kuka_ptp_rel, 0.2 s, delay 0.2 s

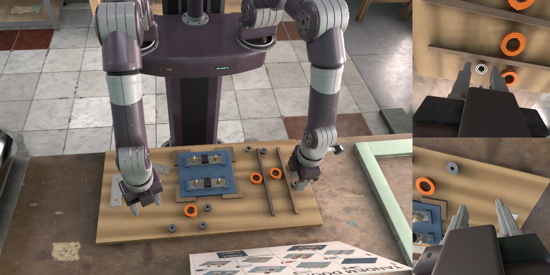R joints -1 48 20 77 1 35 -22, 524 -177 87, 0 1 -100, 39 -92 0, 52. L joints 12 44 29 85 0 23 -102, 461 273 48, 0 0 -100, -100 0 0, 36. Torso joints 776. Base. Camera 938 -75 899, -61 8 -79, 10 100 3

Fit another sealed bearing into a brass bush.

R: PTP_REL {A1 0.00, A2 -0.11, A3 0.02, A4 0.12, A5 0.00, A6 -0.06, A7 0.00}
L: PTP_REL {A1 0.01, A2 0.11, A3 0.20, A4 -0.02, A5 0.00, A6 -0.32, A7 -0.02}
